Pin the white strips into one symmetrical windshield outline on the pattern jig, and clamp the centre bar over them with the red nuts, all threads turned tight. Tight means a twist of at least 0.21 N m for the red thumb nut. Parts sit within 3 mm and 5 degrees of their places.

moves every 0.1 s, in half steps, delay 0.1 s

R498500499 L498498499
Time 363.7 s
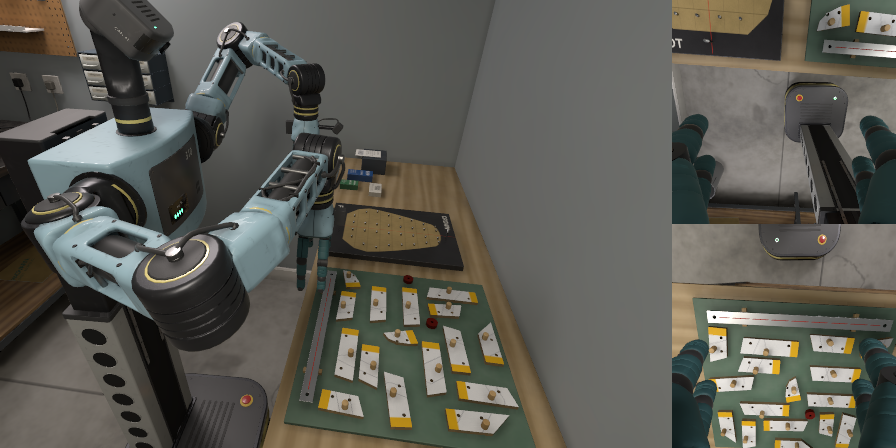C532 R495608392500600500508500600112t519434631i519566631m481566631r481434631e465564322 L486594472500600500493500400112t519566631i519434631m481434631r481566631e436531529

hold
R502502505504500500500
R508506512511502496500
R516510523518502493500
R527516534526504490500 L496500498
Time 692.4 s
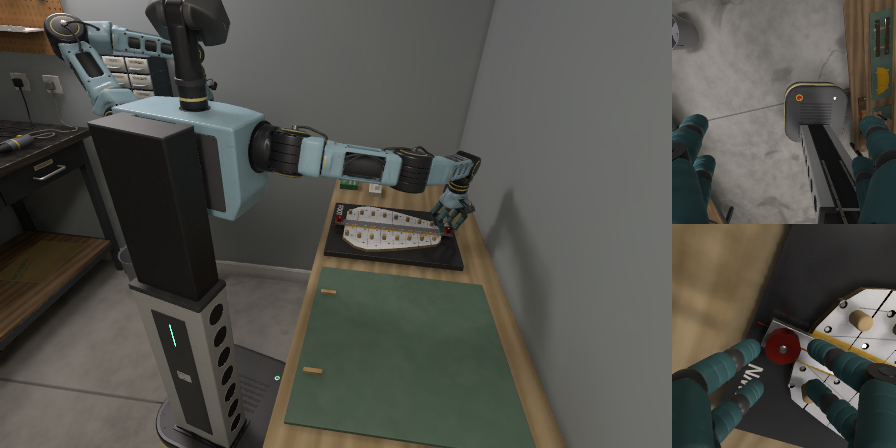C532 R600653502497600508405500469035t519474631i519526631m481525631r481475631e547582446 L396594552500600500593500463112t519566631i519434631m481434631r481566631e326531521

hold
R498500499t500507499i500495500m500495500r500505500
R498502499t500513499i500489500m500488500r500511500
R498504499500498500500r500511500
R496502498t500501500i500498500m500499500r500502500
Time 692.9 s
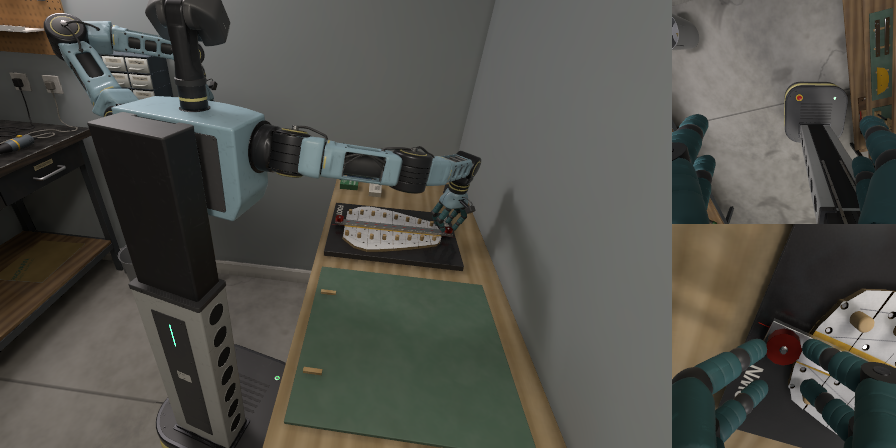C532 R600653502497600508405500469024t519481632i519521631m481517631r481483631e547582446 L396594552500600500593500463112t519566631i519434631m481434631r481566631e326531521

Rt500507497i500488496m500491496r500509496
Rt500516492i500475488m500480489r500520489
Rt500523489i500468483m500472484r500528484
Ri500470484r500521488
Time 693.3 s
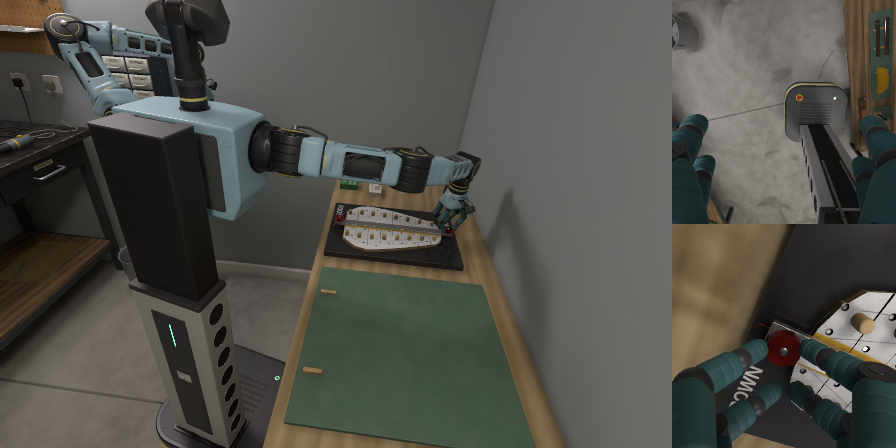C532 R600653502497600508405500468021t519481630i519519630m481505626r481494626e547582446 L396594552500600500593500463112t519566631i519434631m481434631r481566631e326531521

R496498500t500524490i500468483m500482490r500518490
R496498500500504500500
R499498502500526500500
R501498503500546500500m500482489e499492502
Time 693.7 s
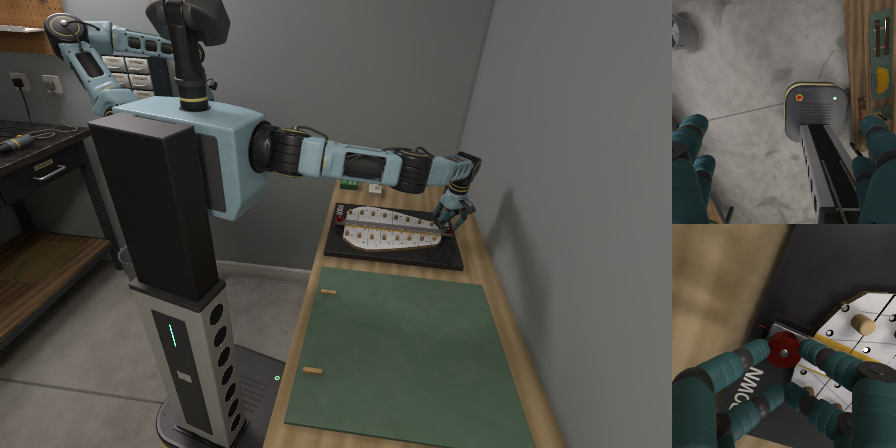C532 R601653502497600508404500471020t519482630i519518630m481505626r481495626e547582446 L396594552500600500593500463112t519566631i519434631m481434631r481566631e326531522

R501498503501542498500
R498498504501526498500
hold
hold
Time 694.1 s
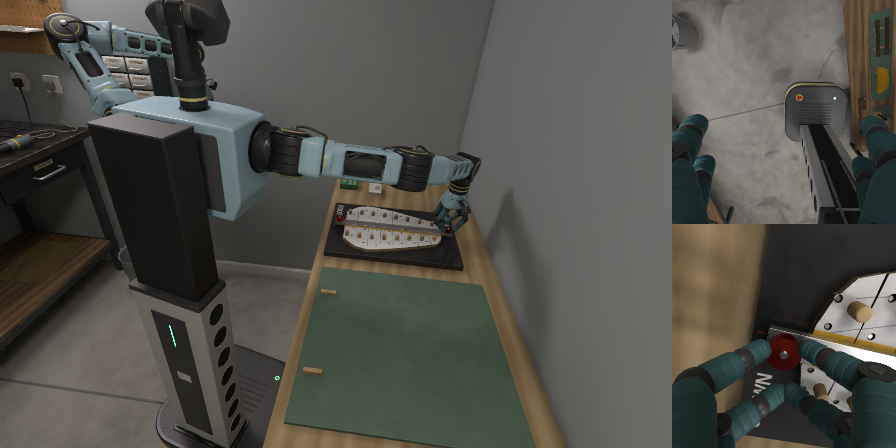C532 R601653501499600508401500489019t519483630i519518630m481505626r481495626e547581446 L396594552500600500593500463112t519566631i519434631m481434631r481566631e326531522

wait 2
R496496505t500512496i500482493m500490495r500510495
Rt500500499i500501500m500501500r500501500
Rt500498500i500502500m500502500r500498500
Rt500496500i500504500m500504500r500496500
Rt500490500i500510500m500514502r500485502
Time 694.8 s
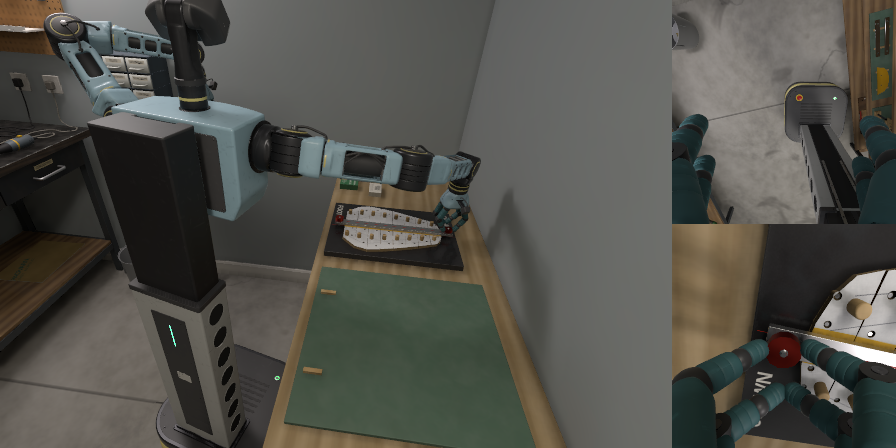C532 R601653502500600508401500490025t519480630i519521630m481508627r481493627e547581446 L396594552500600500593500463112t519566631i519434631m481434631r481566631e326531522

Rt500478500i500520500m500526504r500474504
Rt500483501i500515501m500525504r500475504
R499496497t500491500m500519502r500481502
R498488499t500499500i500503500r500489501
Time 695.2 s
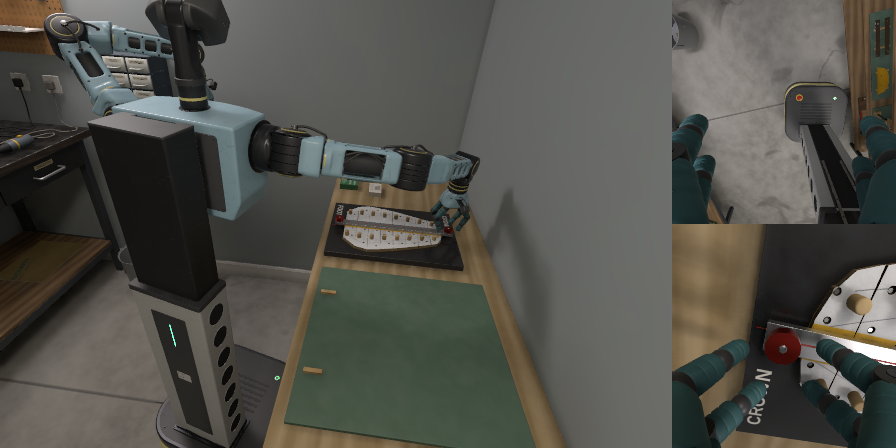C532 R601653502500600508401500490059t519461631i519537631m481530631r481470631e547581446 L396594552500600500593500463112t519566631i519434631m481434631r481566631e326531521

R498478499m500506500
R496468498
R495460498500498500500
R487450499500486500500
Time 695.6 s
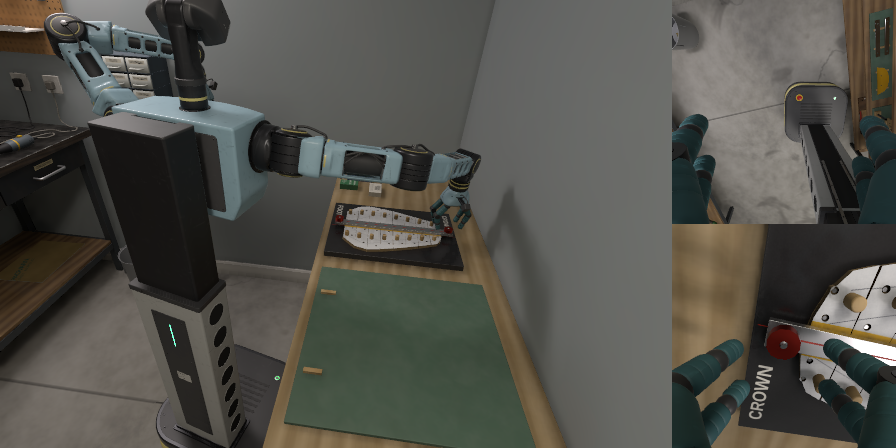C532 R601650502500600508400500490060t519462631i519538631m481537631r481463631e547580445 L396594552500600500593500463112t519566631i519434631m481434631r481566631e326531522

R474448499500472500500
R455460502500448500500
R437478503500426500500
R419492501499400502500
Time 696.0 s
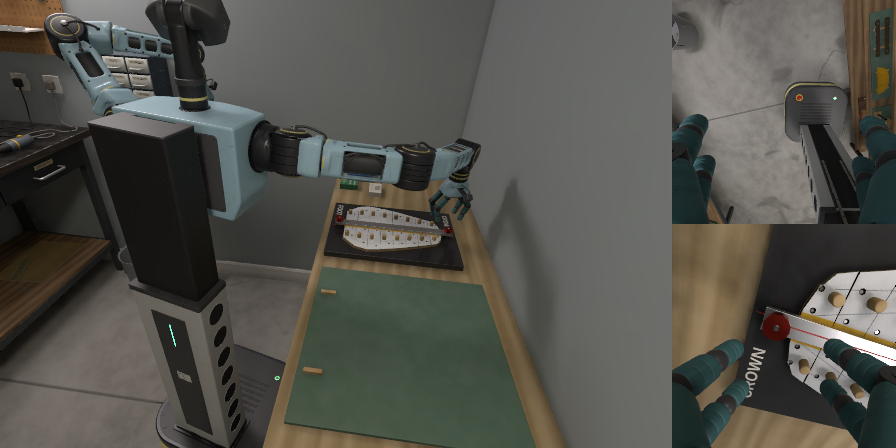C532 R597642503498600508404501471060t519462631i519538631m481538631r481462631e547578440 L396594552500600500593500463112t519566631i519434631m481434631r481566631e326531522

R406498500499382502500
R399498496499372502500
R398498492499368502500
R401498491499366502500
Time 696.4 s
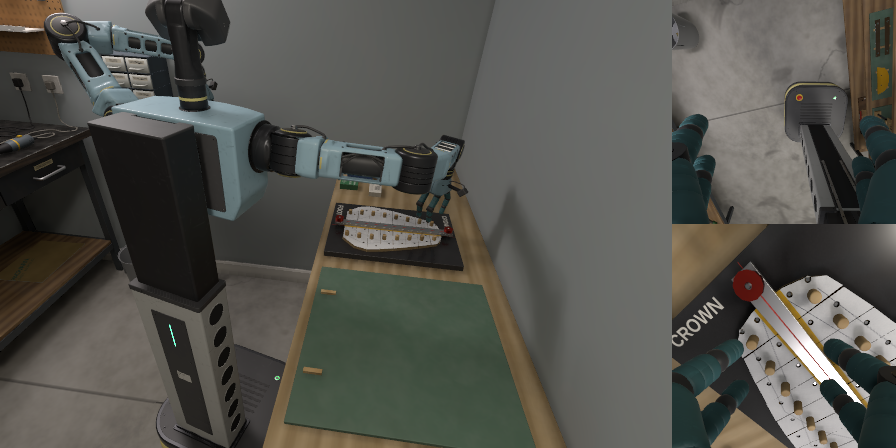C532 R583642503495600505436501423060t519462631i519538631m481538631r481462631e547577435 L396594552500600500593500463112t519566631i519434631m481434631r481566631e326531522

R404500490499366502500
R408500490499366502500
R415500490499366502500
R418500492499366502500
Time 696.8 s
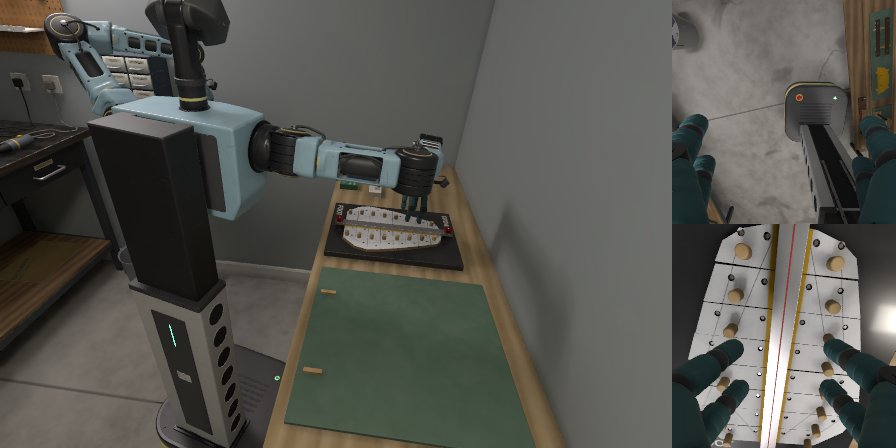C532 R567642501493600499509500400060t519462631i519538631m481538631r481462631e546576430 L396594552500600500593500463112t519566631i519434631m481434631r481566631e326531522

R420500493499366502500
R423498496499366502500
R426498500499366502500
R429498503499368502500
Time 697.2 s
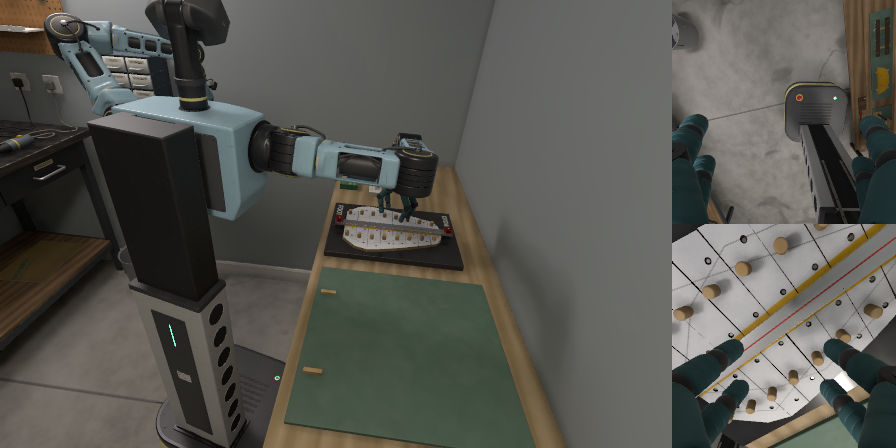C532 R554642500496600494577499436060t519462631i519538631m481538631r481462631e545575428 L396594552500600500593500463112t519566631i519434631m481434631r481566631e326531522

R430500506499368502500
R431500508499368502500
R431500513499368502500
R431498517499368502500
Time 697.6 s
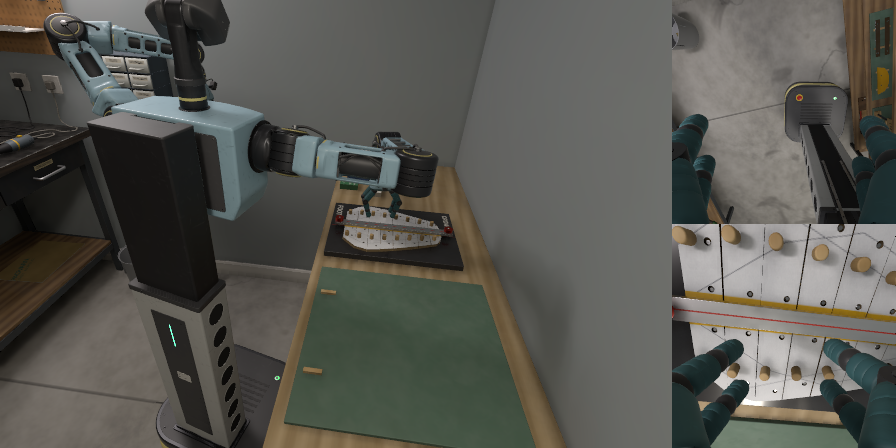C532 R542642501501600492600500509060t519462631i519538631m481538631r481462631e546576430 L396594552500600500593500463112t519566631i519434631m481434631r481566631e326531522

R429498521499368502500e508506532
R426500524499368502500e508506536
R423500525500370500500e506506540
R428502525500380500500e506508540
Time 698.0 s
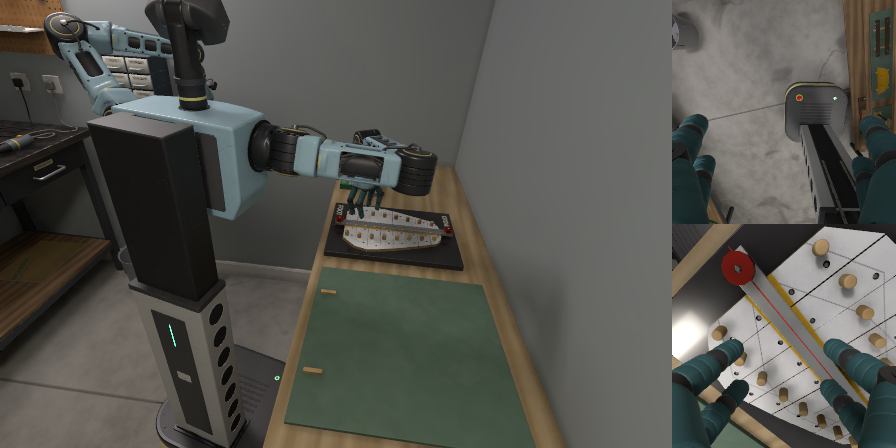C532 R529642505507600495556500583060t519462631i519538631m481538631r481462631e547577436 L396594552500600500593500463112t519566631i519434631m481434631r481566631e326530522

R436506522500396500500
R449520517500420500500
R462530512499442502500
R477530507499468502500
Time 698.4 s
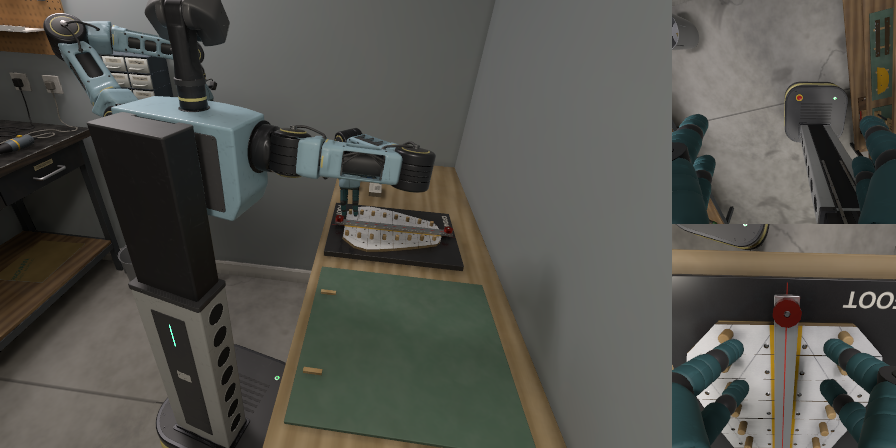C532 R519644509509600500501500600060t519462631i519538631m481538631r481462631e547579442 L396594552500600500593500463112t519566631i519434631m481434631r481566631e326531522

R488522501
R496512500502496501500
R499506497
hold
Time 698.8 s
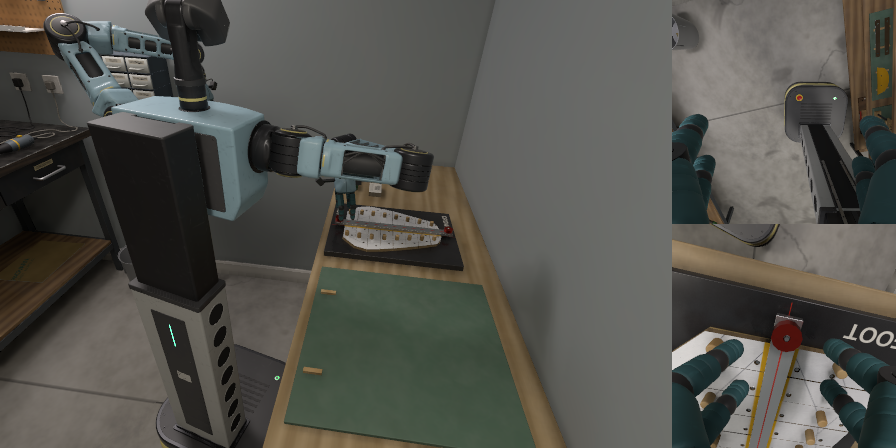C532 R517648510508600500490500600060t519462631i519538631m481538631r481462631e547580443 L396594552500600500593500463112t519566631i519434631m481434631r481566631e326531521

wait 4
R500500500
R501500498
hold
hold
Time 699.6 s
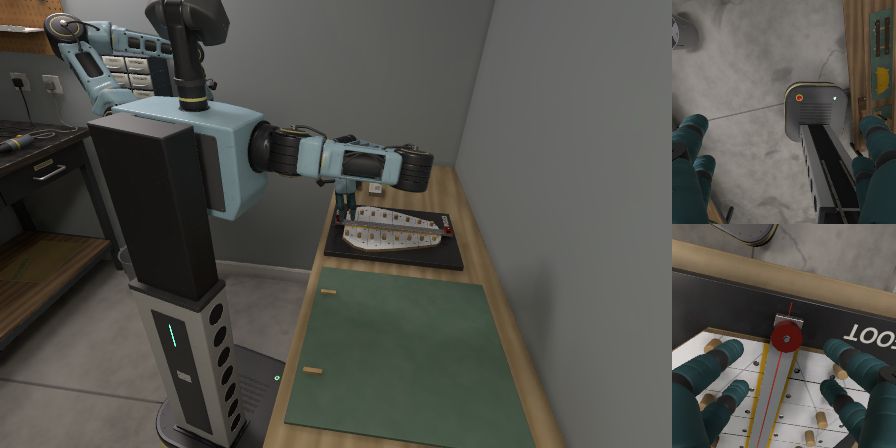C532 R517648510508600501491500600060t519462631i519538631m481538631r481462631e547580442 L396594552500600500593500463112t519566631i519434631m481434631r481566631e326531521

hold
R497510501t500506500i500494500m500494500r500506500
R498522504500502500500t500512500i500488500m500488500r500512500
R498526504t500512500i500488500m500488500r500512500
R499524502t500512500i500488500m500488500r500512500
